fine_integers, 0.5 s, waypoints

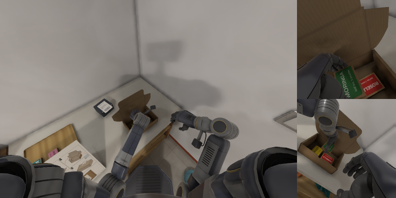R 348 -169 253, 13 11 -99, 75 64 17, 39, tips 15 20 125, 21 73 126, 4 74 126, -13 74 122, -27 76 109. L 482 45 111, 16 -20 -97, -77 -63 0, 80, tips 15 0 124, 21 -95 126, 4 -95 125, -12 -95 121, -28 -104 102. Base. Camera 109 -3 775, 64 -2 -77, -3 -100 0
34798,-16925,25295,12839,27721,2375,3855,1479,2004,12460,2099,7338,12569,440,7380,12573,-1266,7382,12165,-2745,7578,10920,48203,4501,11146,27182,-12888,3562,7985,1550,-23,12447,2085,-9491,12575,383,-9527,12518,-1221,-9518,12126,-2788,-10402,10236,0,0,0

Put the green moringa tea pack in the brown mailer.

34819,-16914,25290,12839,27721,2359,3845,1491,2014,12462,2085,7338,12589,443,7375,12577,-1264,7419,12161,-2736,7577,10922,48548,4795,4454,27064,-13119,3541,6475,1500,-1151,12526,2078,-8907,12652,390,-9171,12527,-1209,-9364,12204,-2786,-10437,10179,-1,3,0
